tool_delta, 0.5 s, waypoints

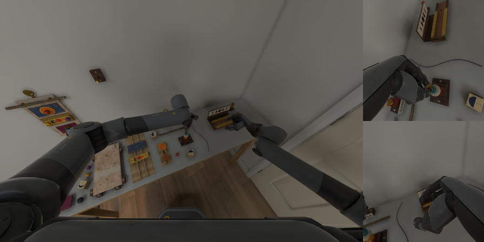R 261 529 421, -68 68 26, 29 -7 95, 21, tips 16 20 123, 26 72 125, 6 44 75, -13 40 66. L 30 584 440, -12 96 -26, -45 -28 -85, 0, tips 17 -38 123, 24 -57 125, 6 -54 123, -13 -40 62. Base. Head 0 50. Camera 728, 0 77 64, 100 0 0

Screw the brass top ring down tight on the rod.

R500500500500500500501t500500500i500500500m500500500r500500500 L502499500500465612499t502482493i499510496m500506497r500499496 B500500500 E501499
